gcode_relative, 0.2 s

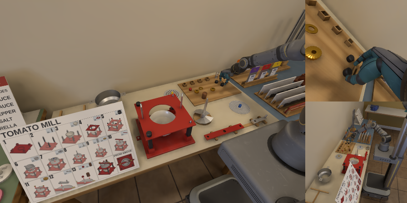R 601 -197 821, 0 0 -100, 100 -1 0, 20, tips 13 17 105, 13 62 105, 6 37 62. Base. Camera -15 475 1409, 71 -20 -68, -32 -95 -6

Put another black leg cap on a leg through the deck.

G91 G1 X-0.7 Y-0.5 Z-7.4 A0.0 B0.0 C0.0 S13.1
M100 (thumb) 0.1 2.6 0.1
M100 (index) 0.0 -4.0 0.0
